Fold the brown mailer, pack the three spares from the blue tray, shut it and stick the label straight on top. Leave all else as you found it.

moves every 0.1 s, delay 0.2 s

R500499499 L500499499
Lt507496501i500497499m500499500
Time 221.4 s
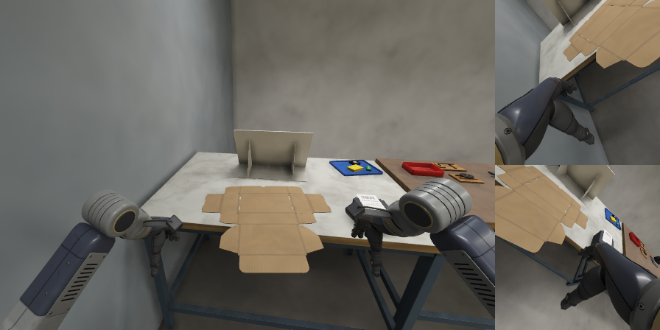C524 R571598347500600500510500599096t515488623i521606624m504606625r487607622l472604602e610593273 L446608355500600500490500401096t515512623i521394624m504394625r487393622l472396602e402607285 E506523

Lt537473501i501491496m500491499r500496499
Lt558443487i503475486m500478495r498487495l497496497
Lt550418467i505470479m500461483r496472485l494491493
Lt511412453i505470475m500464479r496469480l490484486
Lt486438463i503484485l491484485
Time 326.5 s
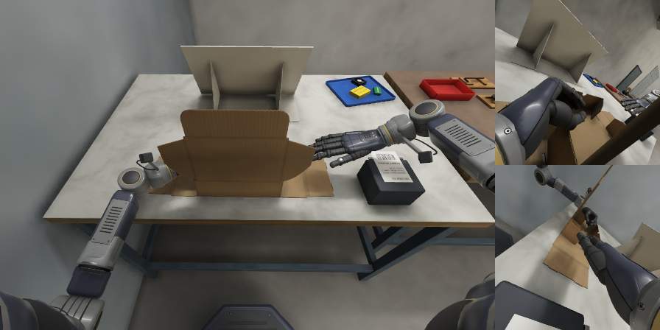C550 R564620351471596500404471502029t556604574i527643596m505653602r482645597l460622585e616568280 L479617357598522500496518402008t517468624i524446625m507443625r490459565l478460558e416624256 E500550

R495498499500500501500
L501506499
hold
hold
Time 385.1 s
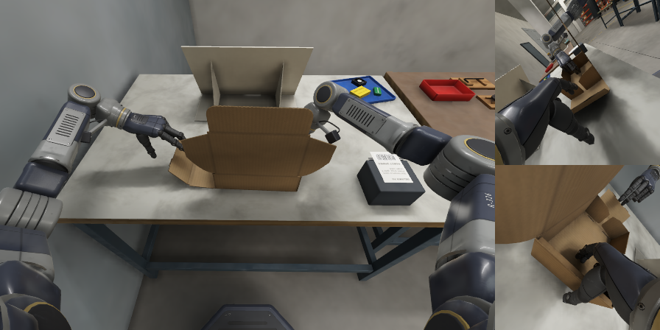C550 R531629362511599501402511487079t515498624i524593625m506590625r490541565l478540559e592568305 L440614361533594499406533504096t515512623i524394624m507398626r490460566l479461559e400586291 E500550

L466504501500500507500
L469514501500501507500
L477522501501501506500
L490528500500500505500
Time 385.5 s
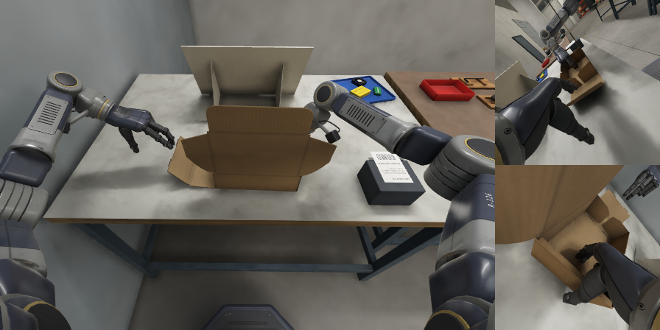C550 R531629362511599501402511487079t515498624i524593625m506590625r490541565l478540559e592568305 L428612361524597499403524504096t515512623i524394624m506394626r490460566l479461559e397579293 E500550

L499526499
L502516500
L502507500
hold
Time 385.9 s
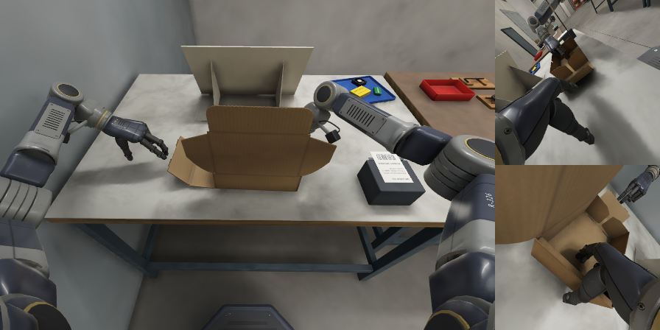C550 R531629362511599501402511487079t515498624i524593625m506590625r490541565l478540559e592568305 L422623362518598499402518504096t515512623i524394624m506394625r490460566l479461559e399581293 E500550

L501500499
hold
hold
L512501499t500493501i500507501m500507500
L523503499t500489501i500512501m500512500e501507496
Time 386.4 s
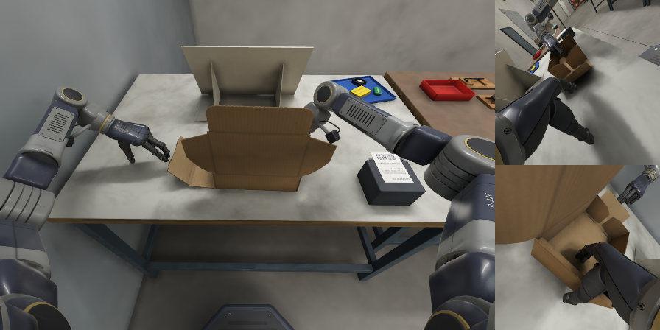C550 R531629362511599501402511487079t515498624i524593625m506590625r490541565l478540559e592568305 L422624362518598499402518504096t515512623i524394624m506394625r490460566l479461559e399581293 E500550

L527503498t500488501i500514501m500512500e500507497
Re497498502 L527502498t500488500i500512500m500512500
L525502498t500488500i500512500m500512500
L523501499t500488500i500510500m500512500
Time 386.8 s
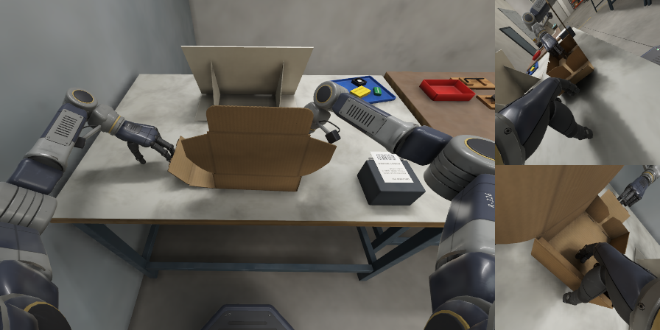C550 R531629362511599501402511487079t515498624i524593625m506590625r490541565l478540559e592568305 L430625361517598499402517504081t515502624i524406625m506405625r490460566l479461559e399583292 E500550

L519499500501502500500t500490500i499504500m500504499r500500499
L516497502501504499500t501478497i499510499m500509498r500500497l500500498
L512494501500503497500t502467492i499516497m500515496l501500497
L509491500499501494500t502475494i499514498m500514497r500500497
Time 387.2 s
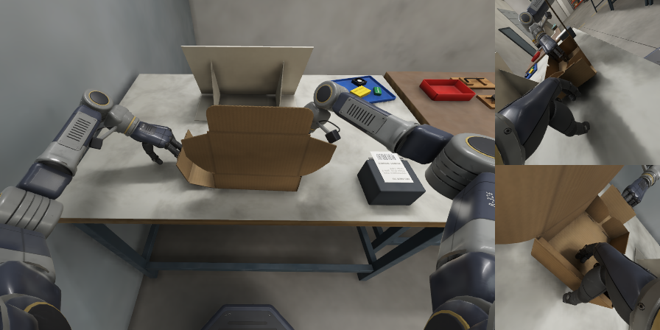C550 R531629362511599501402511487079t515498624i524593625m506590625r490541565l478540559e592567305 L440626361517598499402517505054t515488624i524418626m506418625r490460566l479461559e400586292 E500550

L509489499499500492500t499516502i501493501m500494502r500500502l500500502
L510489499499500490500i501488502m500486504r500500502l500500502
L512489499499500489500m500484503
L514489499499500488500m500490501r500500501l500500501
